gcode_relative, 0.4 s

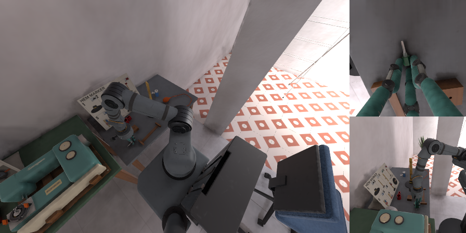R 473 59 14, -1 0 -100, 85 53 -1, 18. Camera -13 114 873, 37 -43 -82, -76 -65 0

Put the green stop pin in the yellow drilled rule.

G91 G1 X-0.5 Y0.8 Z37.6 A0.0 B0.0 C0.0 S9.0
